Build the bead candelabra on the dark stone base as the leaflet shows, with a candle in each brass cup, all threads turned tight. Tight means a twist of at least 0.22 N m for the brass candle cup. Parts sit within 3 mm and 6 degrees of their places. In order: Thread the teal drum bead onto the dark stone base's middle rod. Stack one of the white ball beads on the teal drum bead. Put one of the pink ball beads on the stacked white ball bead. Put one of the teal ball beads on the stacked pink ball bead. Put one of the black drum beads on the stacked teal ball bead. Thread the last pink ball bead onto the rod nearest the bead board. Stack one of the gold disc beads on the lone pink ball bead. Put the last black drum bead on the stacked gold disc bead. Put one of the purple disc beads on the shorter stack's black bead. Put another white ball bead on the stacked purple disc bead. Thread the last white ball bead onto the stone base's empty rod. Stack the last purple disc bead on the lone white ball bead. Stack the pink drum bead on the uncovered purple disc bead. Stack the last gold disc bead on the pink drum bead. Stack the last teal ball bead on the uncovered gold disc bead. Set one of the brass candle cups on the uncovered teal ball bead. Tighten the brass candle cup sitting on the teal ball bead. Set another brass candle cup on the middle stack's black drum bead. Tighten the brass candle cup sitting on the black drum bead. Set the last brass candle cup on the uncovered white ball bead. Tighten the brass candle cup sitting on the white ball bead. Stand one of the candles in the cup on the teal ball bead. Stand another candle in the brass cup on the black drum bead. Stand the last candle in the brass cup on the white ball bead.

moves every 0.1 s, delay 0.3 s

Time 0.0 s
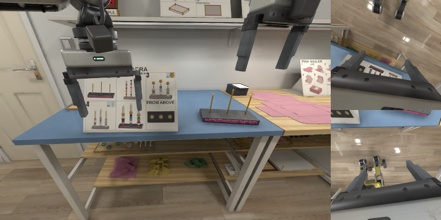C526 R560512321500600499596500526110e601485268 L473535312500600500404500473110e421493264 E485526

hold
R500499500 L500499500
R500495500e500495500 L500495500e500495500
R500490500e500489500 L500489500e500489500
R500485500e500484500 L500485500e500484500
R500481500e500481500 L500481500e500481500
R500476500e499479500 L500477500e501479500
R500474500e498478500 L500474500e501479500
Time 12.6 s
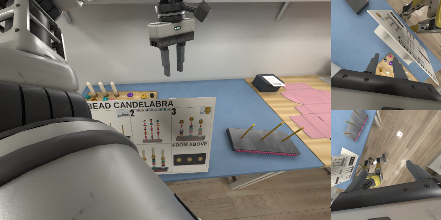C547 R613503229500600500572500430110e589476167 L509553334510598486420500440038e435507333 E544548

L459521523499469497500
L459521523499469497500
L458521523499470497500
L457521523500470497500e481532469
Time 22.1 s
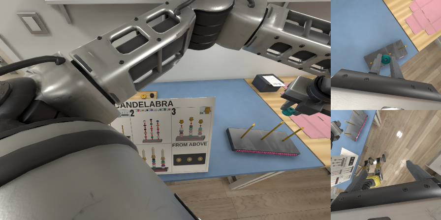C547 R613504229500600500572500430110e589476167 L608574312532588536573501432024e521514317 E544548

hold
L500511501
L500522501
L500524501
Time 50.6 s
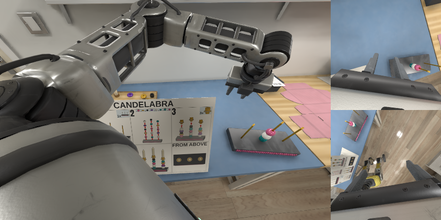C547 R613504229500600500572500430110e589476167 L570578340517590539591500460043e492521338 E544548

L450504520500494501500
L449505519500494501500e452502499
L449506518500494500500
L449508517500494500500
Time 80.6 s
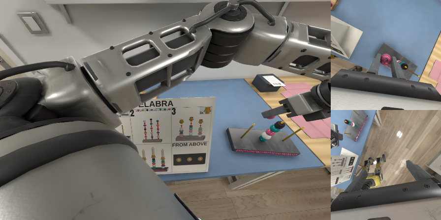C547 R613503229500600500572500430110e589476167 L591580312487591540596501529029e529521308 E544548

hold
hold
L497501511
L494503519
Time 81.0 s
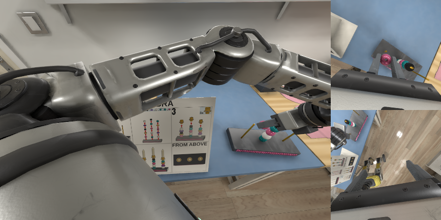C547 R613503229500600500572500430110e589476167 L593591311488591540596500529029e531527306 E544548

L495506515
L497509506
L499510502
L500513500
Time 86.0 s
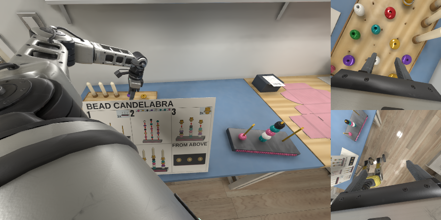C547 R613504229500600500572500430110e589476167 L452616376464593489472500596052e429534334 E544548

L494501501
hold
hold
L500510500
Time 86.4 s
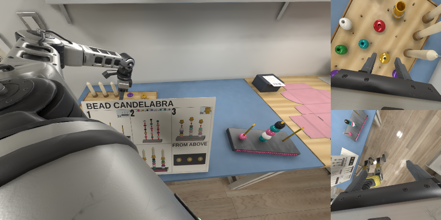C547 R613503229500600500572500430110e589476167 L439618378464593489471500596052e424534330 E544548

L500520500
L500523500
L501520500
L500512500
hold
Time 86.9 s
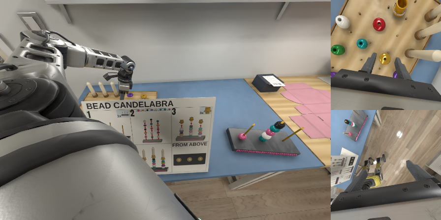C547 R613504229500600500572500430110e589476167 L439622378464593489471500596052e425535332 E544548

L500500500
L500500500500500500476
hold
hold
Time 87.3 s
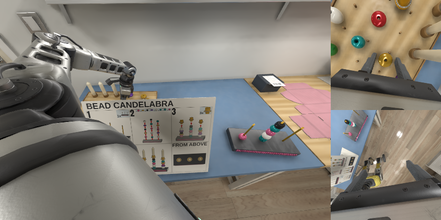C547 R613504229500600500572500430110e589476167 L439628378464593489471500596052e428537333 E544548

hold
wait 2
L504483500500503500500
L511468499500506500500
L525471497500509500500
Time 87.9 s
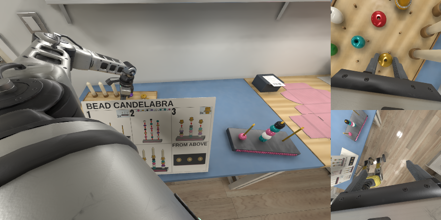C547 R613504229500600500572500430110e589476167 L439628378464593489471500596039e428537333 E544548

L540480495500512501500
L550485494500513501500
L553487493500513500500
L553487493499514500500e525494514
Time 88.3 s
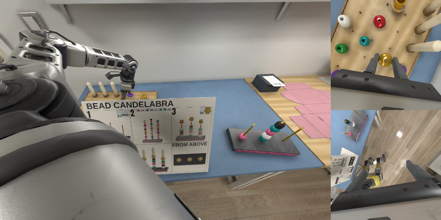C547 R613503229500600500572500430110e589476167 L445618378464593493480500598039e425534332 E544548

L553487493499514500500e529493514
L554487492500514500500e530495513
L554487492500514499500e533495511
L553487493500513499500
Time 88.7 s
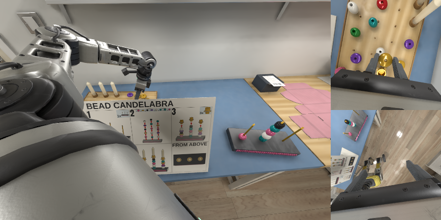C547 R613504229500600500572500430110e589476167 L468612375462593500501500600039e434533337 E544548

L553487493500513500500
L553487492500514500500
L553487491500514500500
L553488488500513500500
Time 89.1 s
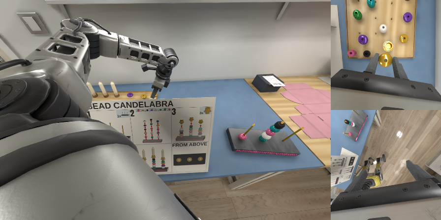C547 R613504229500600500572500430110e589476167 L491606371463593508522500598039e448531342 E544548

L552489485500514500500
L551489483500514499500
L550490481500514499500e540495495
L549490477500514500500e541494492
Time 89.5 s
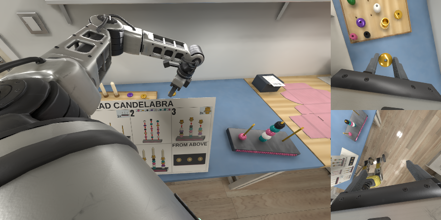C547 R613504229500600500572500430110e589476167 L515600367465592516542500591039e467529344 E544548

L548491474500514500500e541494489
L547492472500513500500e539497487
L545493469500513500500
L543494466500514500500
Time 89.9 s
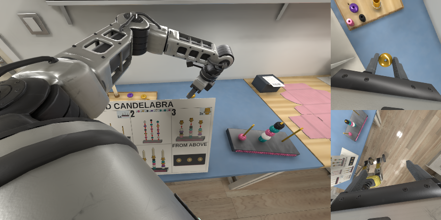C547 R613504229500600500572500430110e590477167 L538596358470593523560500580039e485527341 E544548

L542495464500514499500
L541495463500514499500
L540496462500514500500
L540496461500514500500
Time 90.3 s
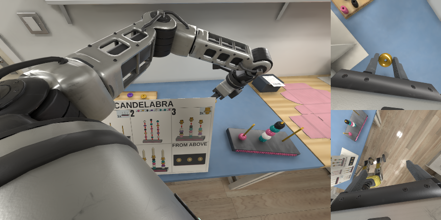C547 R613504229500600500572500430110e589477167 L558592344475592529576501565039e502526335 E544548

L539496461500514499500
L539495462500513499500
L536497465500512500500
L527504474500510500500
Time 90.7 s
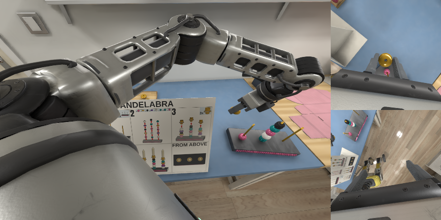C547 R613504229500600500572500430110e589477167 L576590327481593533588501547039e517526324 E544548

L516511484500506499500
L506509493
L501503499500501500500
hold
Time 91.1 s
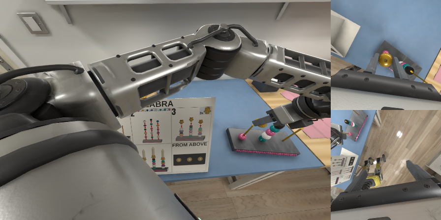C547 R613504229500600500572500430110e589477167 L591590312488593536595501531039e529528310 E544548

hold
L497501510
L495502518
L495504517
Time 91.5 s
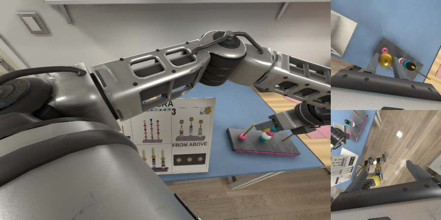C547 R613504229500600500572500430110e589477167 L593592310489593536596500528039e530529308 E544548

L497507510
L499509504
L500510501
L500514500
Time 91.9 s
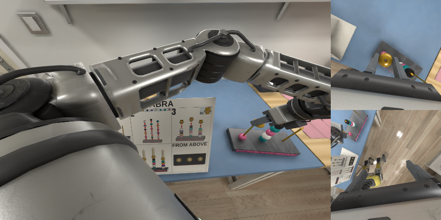C548 R613504229500600500572500430110e589477167 L591593316489593536596500528039e528530311 E544548

L500519500
L500528500
L500535500
L500535499
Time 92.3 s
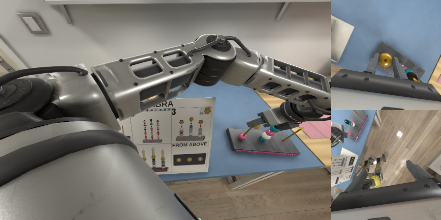C547 R613504229500600500572500430110e589477167 L591598317489593536596500528039e528532311 E544548

L500529500500500499512
L500516500
hold
L500500500
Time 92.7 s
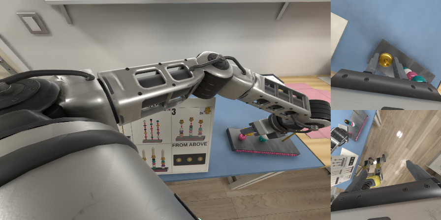C548 R613504229500600500572500430110e589477167 L591612317489593536596501529039e529541309 E544548

hold
hold
L499482502500503500500
L497465507500507500500
L489468520500511500500
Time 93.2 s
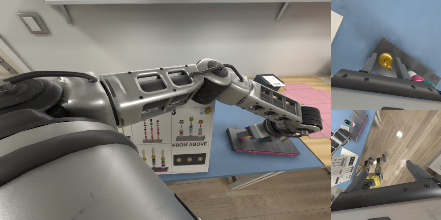C547 R613504229500600500572500430110e589477167 L591616317490593536596500529051e529543308 E544548

L480481532500513501500
L475490542499515501500
L473495545499516500487
L470497545500516500500
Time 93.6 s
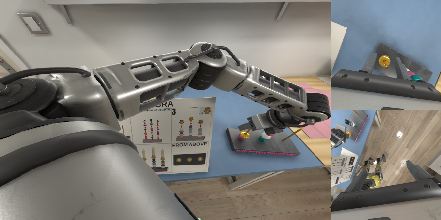C547 R613504229500600500572500430110e589477167 L589606321493593537598499519051e524535316 E544548

L467497543500517500500e457488528
L462498538500517500500e451490526
L457500531500516500500e448493522
L453502523500516500500e444496518
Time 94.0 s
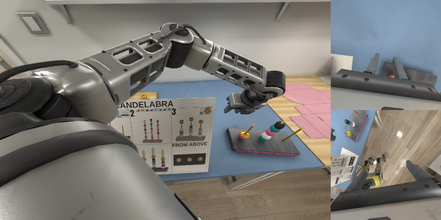C547 R613504229500600500572500430110e589477167 L577603340502593537600500495038e507531331 E544548

L449503516500516501500e440499514
L447503508500516501500e440498508
L446506502500516500500e439499502
L447505499500516500500
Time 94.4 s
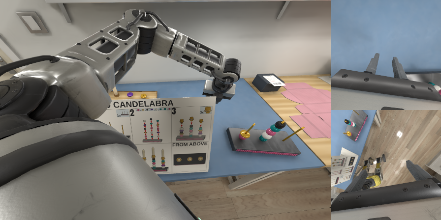C548 R613503229499600499572500430110e589476167 L558602354512593535595500469038e484526342 E544548

L447505498500516501500
L446506498500516501500
L446506498499516500500
L446506497499517500500
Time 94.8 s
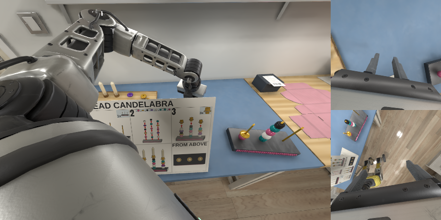C548 R613504229500600500572500430110e589476167 L534604356520593532584500446038e456527343 E544548

L446506497500517500500
L447508497500515501500
L452511498500513501500
L467518499500508500500
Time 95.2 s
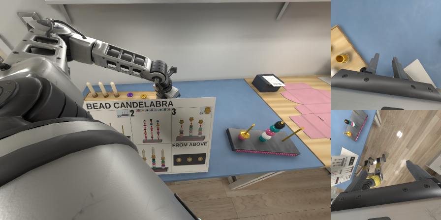C548 R613504229500600500572500430110e589476167 L510607355528593525568500426038e428531333 E544548

L482523500500503500500
L492517500
hold
hold
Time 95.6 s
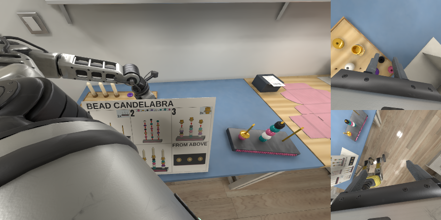C547 R613504229500600500572500430110e590477167 L490612354532593520553500415038e410535319 E544548

hold
hold
hold
L499510501
L498521502
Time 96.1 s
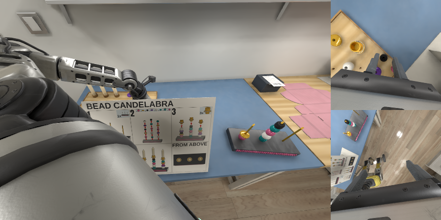C547 R613504229500600500572500430110e589477167 L488616354532593519552500415038e410535318 E544548

L498523501
L499519500
L500511499
L500504500
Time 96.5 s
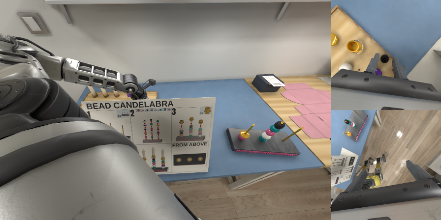C547 R613504229500600500572500430110e589476167 L488622355532593519552500415038e412535320 E544548

hold
L500500500500500500477
hold
hold
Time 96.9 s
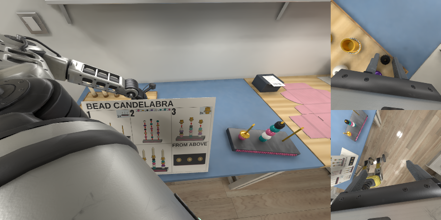C547 R613504229500600500572500430110e589476167 L488626355532593520553500415038e414535323 E544548

hold
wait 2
L503480500500498500500
L509461500500497500500
L523459499500495500500
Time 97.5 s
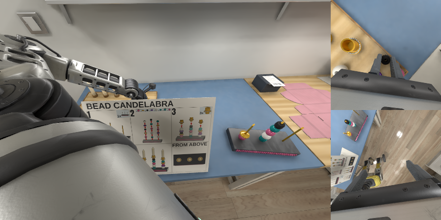C547 R613504229500600500572500430110e589476167 L488626355532593520553500415025e414535323 E544548

L537465498500494500500
L546472498500494501500
L550476498500493500500
L551476497500493500500
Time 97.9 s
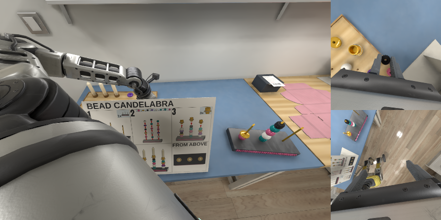C547 R613504229500600500572500430110e590477167 L495611354531593522558500418025e413534322 E544548

L550476497500494500500
L550477497500494499500
L550477497500494499500
L550476497500494500500
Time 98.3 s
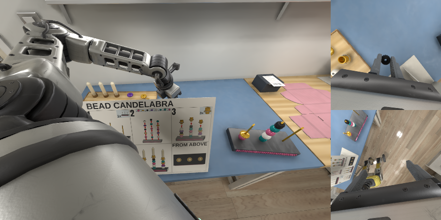C547 R613504229500600500572500430110e589476167 L517600353528593525566500424025e430531334 E544548

L550477497500493500500
L550478494501493500500
L550480489501494500500
L549485482500494499500
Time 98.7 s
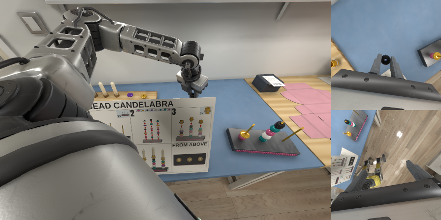C547 R613504229500600500572500430110e589476167 L539590352525593527573500431025e452526342 E544548

L547489476500494499500
L543494469500494500500
L539499463500494500500
L536503459500493499500e548498481
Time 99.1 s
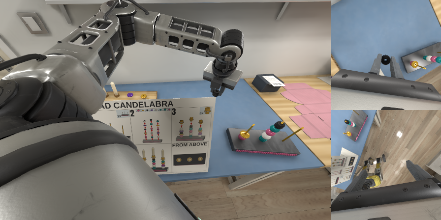C547 R613504229500600500572500430110e589476167 L561582345523593530579500439025e476522343 E544548

L533506457500493499500
L530507456500495500500
L527510459500496500500
L520516470
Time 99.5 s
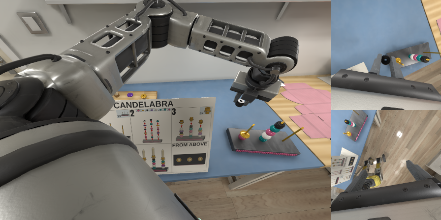C547 R613504229500600499572500430110e589476167 L578582328520593532585500448025e498521336 E544548

L511519484
L505513494
L501505498
hold
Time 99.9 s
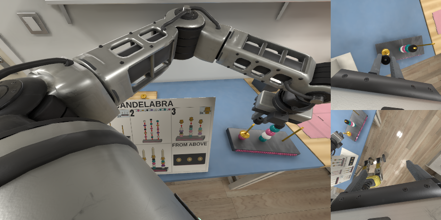C547 R613504229500600500572500430110e589476167 L589588313518593533588500452025e514523326 E544548

L500500501500499500500
hold
L500500500
L500500501
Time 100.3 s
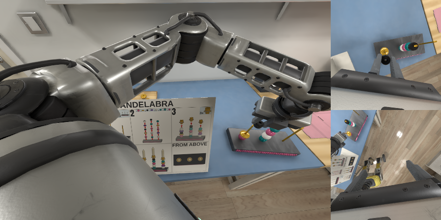C547 R613504229500600500572500430110e589476167 L589590312518593533588500452025e516525325 E544548

L504502508
L507504514
L506507511
L502509505
L500511501
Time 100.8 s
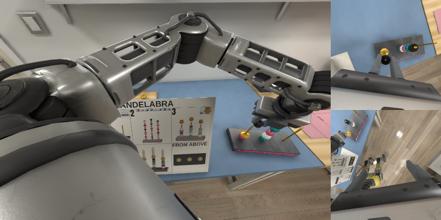C547 R613504229500600500572500430110e589476167 L590590314518593533588500453025e516526325 E544548

L500513500
L500522500
L500531500
L500534499
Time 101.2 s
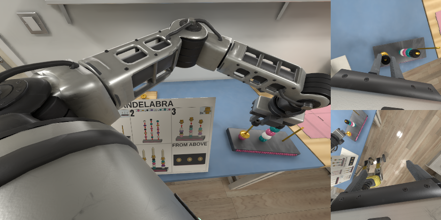C547 R613504229500600500572500430110e589476167 L592594317518593533588500453025e516528325 E544548

L500530500500501500512
L500518500
hold
hold
